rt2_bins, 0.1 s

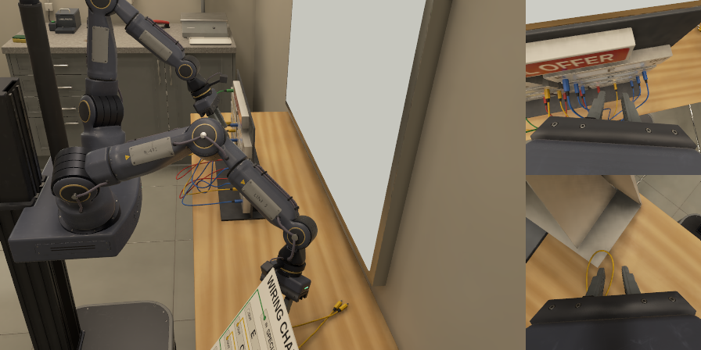R 528 -458 75, -26 -24 -94, -68 74 0, 30. L 445 183 281, 47 -13 -87, -28 -96 0, 30. Base. Camera 351 -1246 950, 14 85 -51, 99 -14 4

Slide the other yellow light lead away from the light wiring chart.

0 127 127 122 128 128 124 185 128 128 128 128 128 128 186 128 128 128
